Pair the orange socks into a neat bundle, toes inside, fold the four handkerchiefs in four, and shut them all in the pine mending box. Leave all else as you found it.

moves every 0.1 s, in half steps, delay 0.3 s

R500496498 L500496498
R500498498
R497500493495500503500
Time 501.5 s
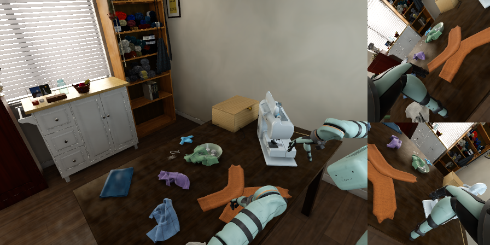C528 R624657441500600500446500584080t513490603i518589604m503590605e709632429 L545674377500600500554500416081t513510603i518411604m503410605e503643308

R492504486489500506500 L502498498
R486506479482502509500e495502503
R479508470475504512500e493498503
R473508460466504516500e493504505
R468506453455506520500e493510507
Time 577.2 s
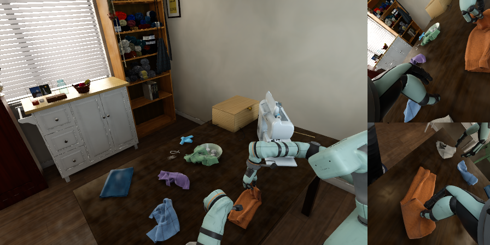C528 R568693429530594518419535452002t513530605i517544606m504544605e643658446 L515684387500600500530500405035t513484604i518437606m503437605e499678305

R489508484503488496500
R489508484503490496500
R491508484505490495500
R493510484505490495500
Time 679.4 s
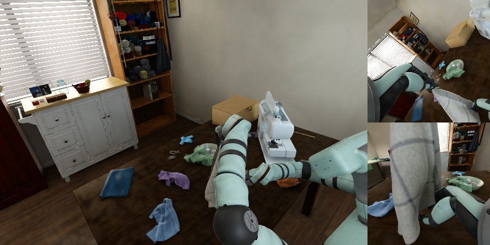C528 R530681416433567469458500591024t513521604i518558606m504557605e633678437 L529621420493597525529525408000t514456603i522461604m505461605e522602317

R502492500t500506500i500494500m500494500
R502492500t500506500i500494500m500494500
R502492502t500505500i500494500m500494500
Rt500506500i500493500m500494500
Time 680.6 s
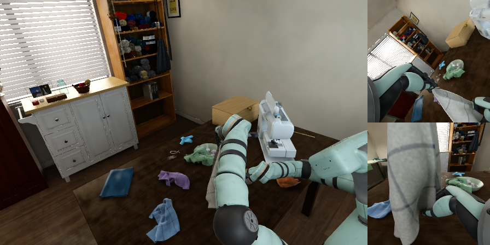C528 R530679417433567469458500591000t512534606i518542605m503539606e633677437 L529621420493597525529525408000t514456603i522461604m505461605e522602317

Ri498488495
hold
hold
hold
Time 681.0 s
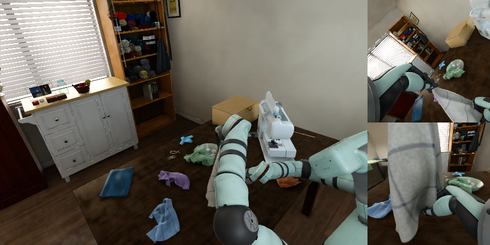C528 R530679417433567469458500591000t512537605i517541605m504538605e633677437 L529621420493597525529525408000t514456603i522461604m505461605e522602317

hold
hold
hold
hold
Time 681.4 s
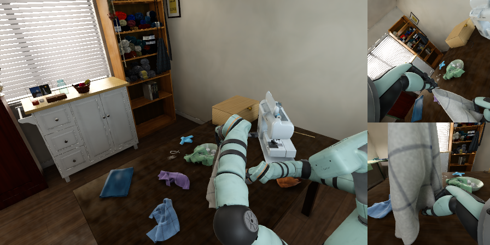C528 R530679417433567469458500591000t512536605i515542605m504538605e633677437 L529621420493597525529525408000t514456603i522461604m505461605e522602317

hold
hold
hold
hold
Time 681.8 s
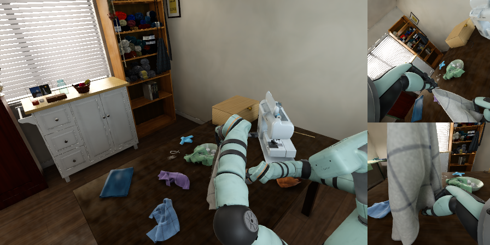C528 R530679417433567469458500591000t512536605i515542605m504538605e633677437 L529621420493597525529525408000t514456603i522461604m505461605e522602317

hold
hold
hold
hold
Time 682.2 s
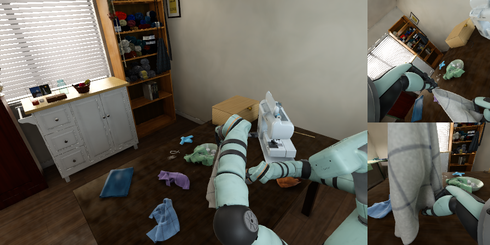C528 R530679417433567469458500591000t512536605i515542605m504538605e633677437 L529621420493597525529525408000t514456603i522461604m505461605e522602317

hold
hold
R514494511502498498500 L498500498
R528494522503496494500 L493502497502500502500
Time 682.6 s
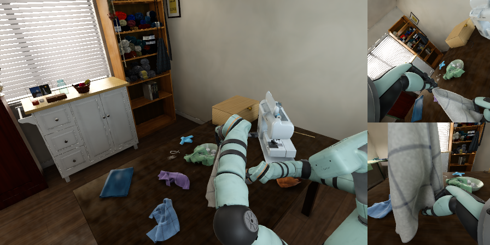C528 R530679417433567469458500591000t512536605i515542605m504538605e633677437 L529621420493597525529525408000t514456603i522461604m505461605e522602317

R535492527503494494500 L491504496502498502500
R537488530503492493500 L491506496
R537486532504492491500 L488506498
R534484533503494493500 L486506497
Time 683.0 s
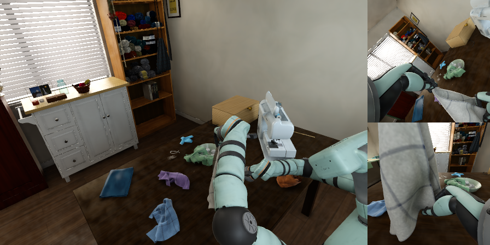C528 R533679420435569469456500590000t512536605i515542605m504538605e636676439 L527622420492596525529526408000t514456603i522461604m505461605e521602317

R534482535505492493500 L484506499502498502500
R534482535506492491500 L484508499
R532476537510494490500 L484510499502498500500
R530472536516494489500 L482510501
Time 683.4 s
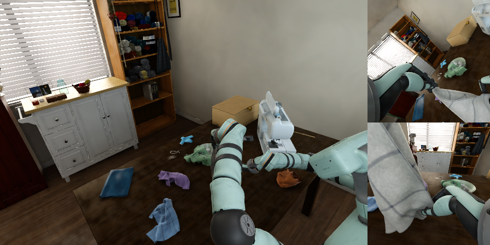C528 R541677428441574467452500587000t512536605i515542605m504538605e643673443 L524624420492596525530527408000t514456603i522461604m505461605e520603316

R527466538518494489500 L479510504502500500500
R525460539518494491500 L476512506504500503500
R523456539518494491500 L476512506
R519454538518494489500 L479512504504500501500
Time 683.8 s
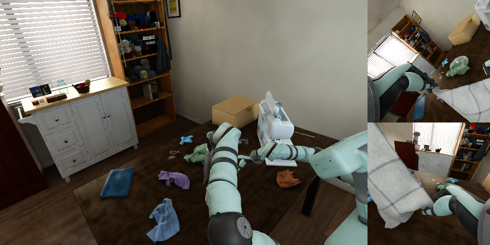C528 R548672436448581472447496585000t512536605i515542605m504538605e650667447 L519627420491596526531528409000t514456603i522461604m505461605e518605315

R514454533518494489500 L483512505
R511454527520496492500 L485512505502500500500
R510454522520498494500 L486512508
R508454520520500494500 L489510506502498502500
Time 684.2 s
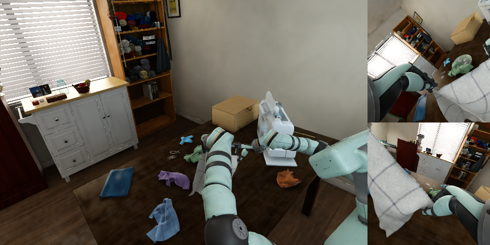C528 R553663445456588481442489581000t512536605i515542605m504538605e653659448 L514630422490595529531531410000t514456603i522461604m505461605e516607315

R506454520519502496500 L491508506504498503500
R505456517519500496500 L491508504504498501500
R506456513519500496500 L491508504
R504456513519500498500 L493508505502498500500
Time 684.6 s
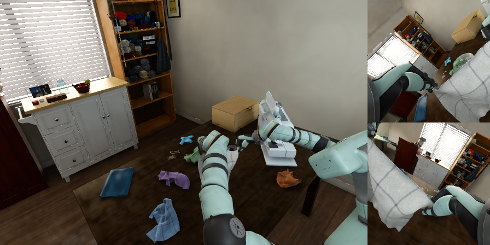C528 R555654451461592494440480578000t512536605i515542605m504538605e652651449 L511633424489595530531532410000t514456603i522461604m505461605e516608316

R502458511517500497500 L495508503
R500462508515500497500 L497506504502498500500
R499464506515500497500 L497504504
R499466504513502496500 L497504504
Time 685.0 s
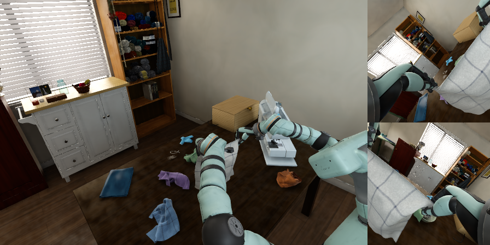C528 R555645455464593507439471574000t512536605i515542605m504538605e651645448 L508636426488594531532533411000t514456603i522461604m505461605e515609317

R502478502
R502492498502500500500
hold
hold
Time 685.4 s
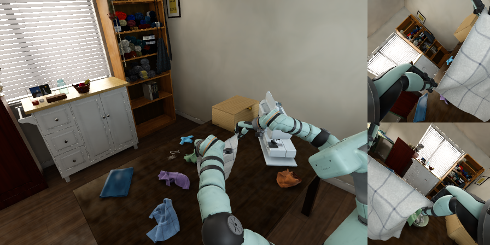C528 R555638457467593516439466572000t512535605i515542605m504538605e648640447 L507637427488594532533534412000t514456603i522461604m505461605e515609318

hold
hold
hold
hold
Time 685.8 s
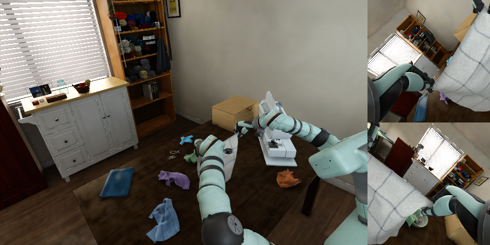C528 R555638457467593516439466571000t512535605i515542605m504538605e648640447 L507637427488594532533534412000t514456603i522461604m505461605e515609318

hold
hold
hold
hold
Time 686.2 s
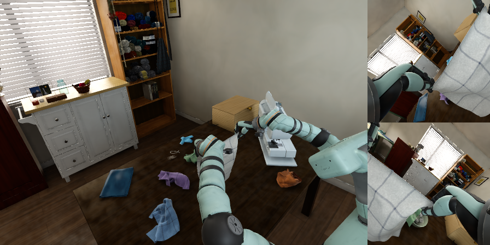C528 R555638457467593516439466571000t512535605i515542605m504538605e648640447 L507637427488594532533534412000t514456603i522461604m505461605e515609318

hold
hold
hold
hold
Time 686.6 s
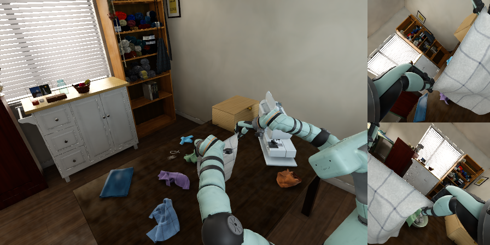C528 R555638457467593516439466571000t512535605i515542605m504538605e648640447 L507637427488594532533534412000t514456603i522461604m505461605e515609318

hold
hold
hold
hold
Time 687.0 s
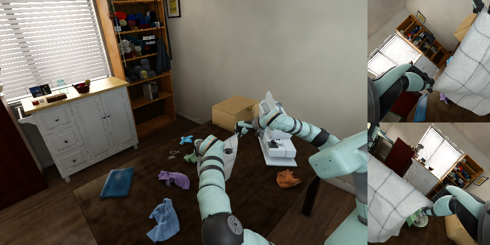C528 R555638457467593516439466571000t512535605i515542605m504538605e648640447 L507637427488594532533534412000t514456603i522461604m505461605e515609318

R507498493498498498500 L508498491498498500500
R515502487499498494500 L515502487496498499500
R518504481498500491500 L518502483494500499500e498504502
R516504481498500491500 L518500481492500498500
R516504481498498491500 L520504481491500496500
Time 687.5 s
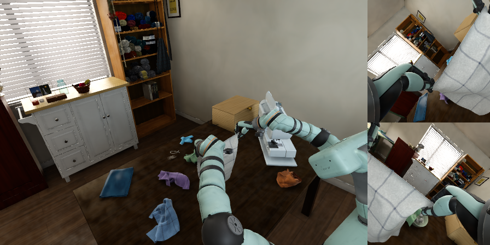C528 R555638457468593516438467571000t512535605i515542605m504538605e648640447 L508638426488594531533533412000t514456603i522461604m505461605e515609317

R518506479496498491500 L520504479491500496500
R519506477496498489500 L521504478491500496500
R519506475496498489500 L523504478491500496500
R521506476496500489500 L523504476491500496500
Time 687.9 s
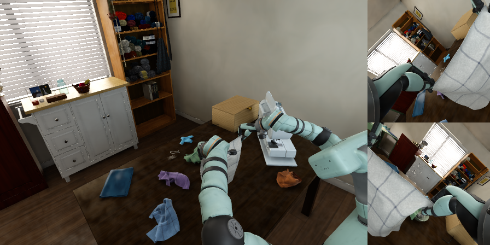C528 R558640453474595514436472571000t512535605i515542605m504538605e650638447 L511639422490596526534528410000t514456603i522461604m505461605e515609316

R521508474496498487500 L521506476489500496500
R519508473494498487500 L521506474489500496500
R519508473494498489500 L523506474489500496500
R520510471496498489500 L521506474489500496500
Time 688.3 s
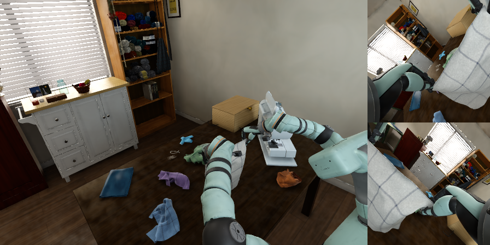C528 R563642447481598511433479571000t512535605i515542605m504538605e651636447 L516641417492598519535521409000t514456603i522461604m505461605e515608314

R520510471496498487500 L522506472491502496500
R520508471494500489500 L522506472491500496500
R520510471493500493500 L519506473489500496500
R520510471493500493500 L519508473489500496500
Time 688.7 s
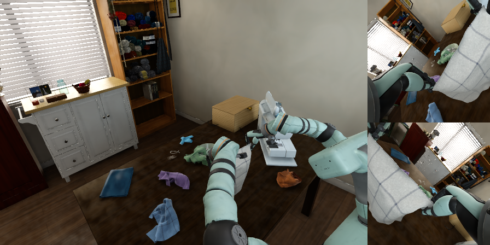C528 R567645441490599508431488571000t512535605i515542605m504538605e652633446 L520643411495599511535512407000t514456603i522461604m505461605e515608311

R519510473491500492500 L519508473491500496500e494506497
R519508475491500492500 L519506473493500497500
R517508475493500493500 L517506475491500496500
R517510475495500495500 L517506475491500496500
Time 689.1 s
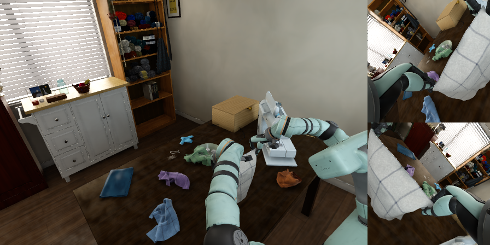C528 R571648435497600503430496571000t512535605i515542605m504538605e653630446 L524645405498600503535504407000t514456603i522461604m505461605e515607309

R517510477495500495500 L519506477493500497500
R516508479493500495500 L516506479492500498500
R514506480493500495500 L514506478493500497500
R514506480495500495500 L514504480493500497500
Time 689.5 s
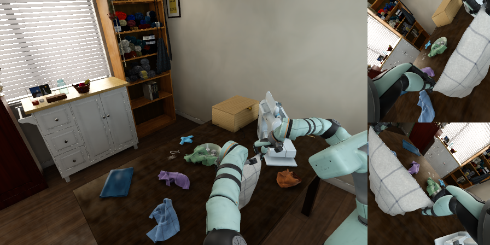C528 R574651429502600498430503571000t512535605i515542605m504538605e655628445 L528647399501600497535497407000t514456603i522461604m505461605e515608307

R512506482497500495500 L513504484
R508502489 L508500489496500499500
hold
hold
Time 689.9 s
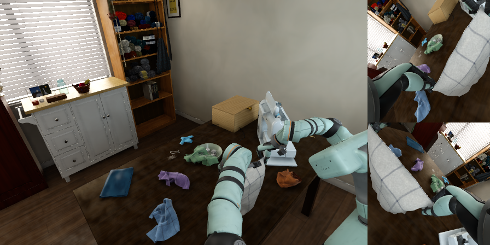C528 R577653425506600493430509571000t512535605i515542605m504538605e655627445 L531649395503600492535491407000t514456603i522461604m505461605e515608305

hold
hold
hold
hold
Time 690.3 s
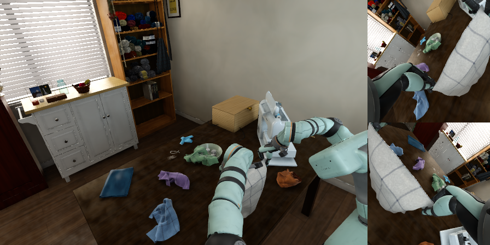C528 R578654424507600493430510571000t512535605i515542605m504538605e655626445 L531650393503599490535489407000t514456603i522461604m505461605e515608305

hold
hold
hold
hold
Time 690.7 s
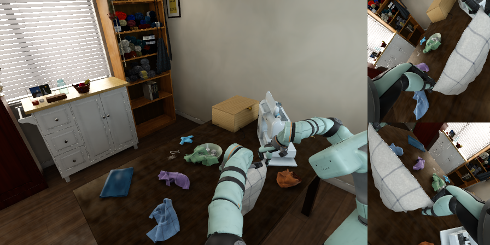C528 R578654424507600493430510571000t512535605i515542605m504538605e655626445 L531650393503599490535489407000t514456603i522461604m505461605e515608305

hold
hold
hold
hold
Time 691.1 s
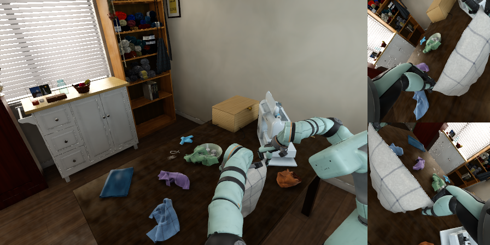C528 R578654424507599493430510571000t512535605i515542605m504538605e655626445 L531650393503599490535489407000t514456603i522461604m505461605e515608305

hold
R500504502 L500504502
R497510506 L499512506
R496514509e493526507 L496514509
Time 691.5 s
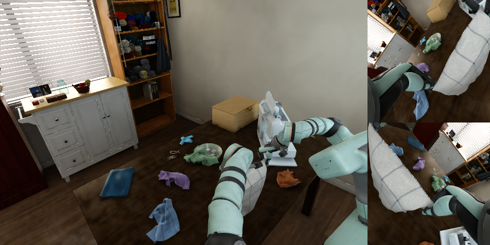C528 R578654424507599493430510571000t512535605i515542605m504538605e655626445 L531650393503599490535489407000t514456603i522461604m505461605e515608305

R496514509 L494514509502500500500
R494516509 L494514509
R494514511 L494514511
R493516513 L493516513
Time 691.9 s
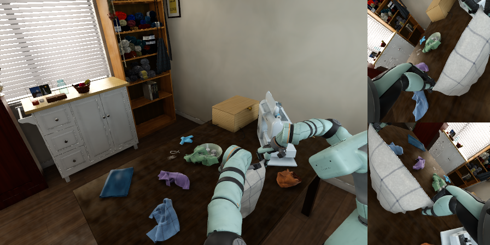C528 R577656425507599493430510571000t512535605i515542605m504538605e655629446 L531652395503599490535489407000t514456603i522461604m505461605e514608306

R491516513 L493518513
R491518515 L491518515
R491516517 L491516517502500500500
R491516517 L491516517
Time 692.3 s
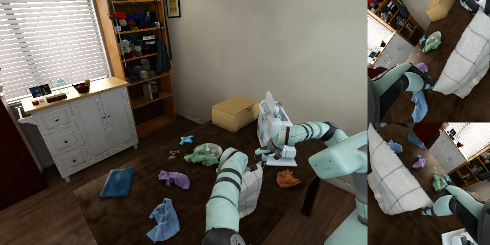C528 R576660428507599493430510571000t512535605i515542605m504538605e654633447 L529657398504599490535490407000t514456603i522461604m505461605e514609308

R491516517502500502500 L491516517
R490516518 L488516518
R488516518 L488514518502500502500e495510524
R488518518 L488516518
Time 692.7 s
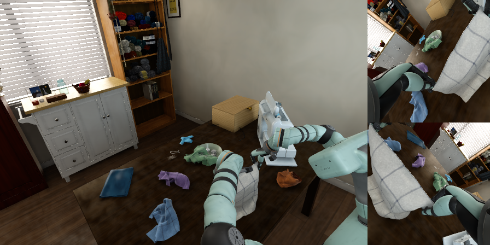C528 R573665432507599493430510571000t512535605i515542605m504538605e653637447 L526661402503599491535490407000t514456603i522461604m505462605e514610311

R488516518 L489516516502500500500
R490516518502500502500e493534503 L489516516
R491514517504500503500 L490514518504500501500
R491514517504500503500 L490514518
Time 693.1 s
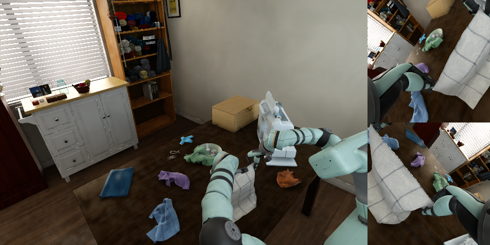C528 R570669436506600493430509571000t512535605i515542605m504538605e652642448 L523665406503600491535491407000t514456603i522461604m505462605e513611315

R491512517 L491512515504500503500
R491512515504500503500 L491512513504500503500
R491512513 L491510515504500501500
R491512513502500502500 L491510515504500501500
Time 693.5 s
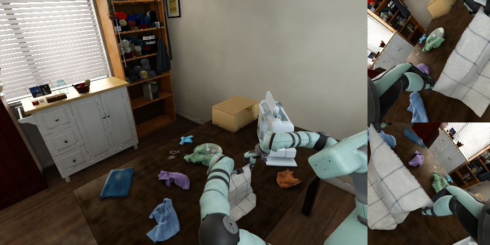C528 R567673440505600495430508571000t512535605i515542605m504538605e651647448 L520669411503600493535492407000t514456603i522461604m505462605e513612319

R493510515502500502500 L493510513
R493508513504500503500 L494508511504500503500
R494506509 L494506511
R497502504502500502500
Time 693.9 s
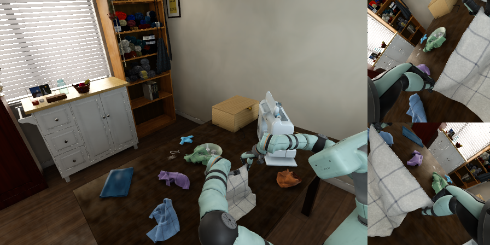C528 R565677444504600496430506571000t512535605i515542605m504538605e650650448 L518673414502600495535495407000t514456603i522461604m505462605e513613322

L502500500
hold
L502496498
hold
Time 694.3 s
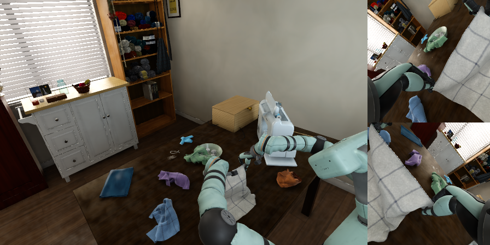C528 R563679447503600498430504571000t512535605i515542605m504538605e649652448 L516675417501600496535496406000t514456603i522461604m505462605e513614324

R502498500
hold
R502496498
hold
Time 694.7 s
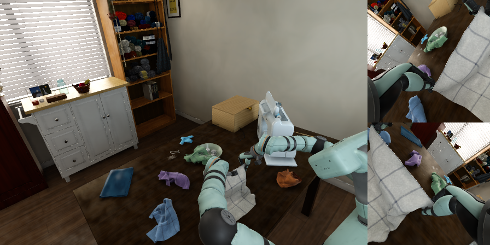C528 R563679446502600498430503571000t512535605i515542605m504538605e650652448 L517675417501600497535497406000t514456603i522461604m505462605e513614324

hold
R502490500502500502500 L500490500504500501500
R499482504503500505500 L500484502506500501500
R497480504505500505500 L499482504506500503500
R499480504505500505500 L499482504507500503500
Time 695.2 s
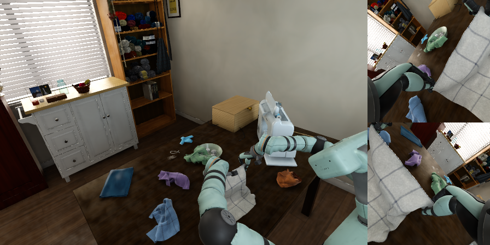C528 R563679447502600498430503571000t512535605i515542605m504538605e650652448 L516675417501600497535497406000t514456603i522461604m505462605e513614324

R499478506505500505500 L497482506507500503500
R497478507507500507500 L497482506507500503500
R497478507507500507500 L497482506509500504500
R497480507507500507500 L497482507509500504500
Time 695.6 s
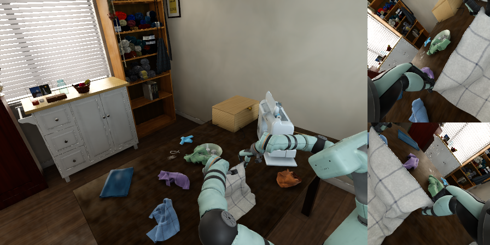C528 R562675448498600501430498571000t512535605i515542605m504538605e650651448 L516671418499600502535503406000t514456603i522461604m505462605e513614322

R497480507507500507500 L496484509509500504500
R496482509509500508500 L494484509509500504500
R496484509509500508500 L495486507511500504500
R494488509509500508500 L494490509511500504500
